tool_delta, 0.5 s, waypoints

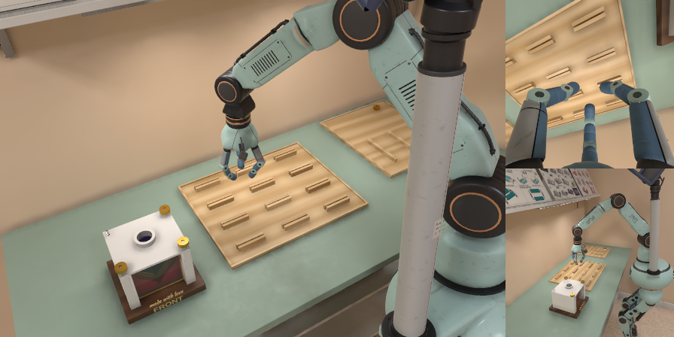R -53 713 883, 0 100 1, -92 0 39, 37, tips 0 -26 147, 23 13 147, -23 13 147. Base. Camera 876, -2 62 78, 100 4 0

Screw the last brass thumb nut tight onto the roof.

R336449535500500433499t500500500i500501499m501500499 B500500500
